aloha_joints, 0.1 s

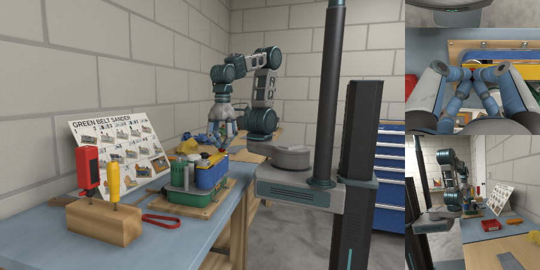R joints 25 -96 -15 128 -1 68 19, 290 158 169, -1 0 -100, 62 78 -1, 10, tips 0 -15 153, 14 0 154, 0 13 153, -14 0 154. Torso joints 573. Base. Camera -93 1059 370, 45 -88 -17, -89 -46 1
[0.442, -1.669, -0.266, 2.230, -0.011, 1.185, 0.339, 0.06, 0.000, -0.015, 0.153, 0.014, 0.000, 0.154, 0.000, 0.013, 0.153, -0.014, 0.000, 0.154, 0.573, 0.000, 0.000, 0.000]

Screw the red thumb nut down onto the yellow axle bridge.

[0.443, -1.666, -0.254, 2.246, -0.020, 1.161, 0.335, 0.24, 0.000, -0.030, 0.158, 0.030, 0.000, 0.158, 0.000, 0.030, 0.158, -0.031, 0.000, 0.158, 0.573, 0.000, 0.000, 0.000]
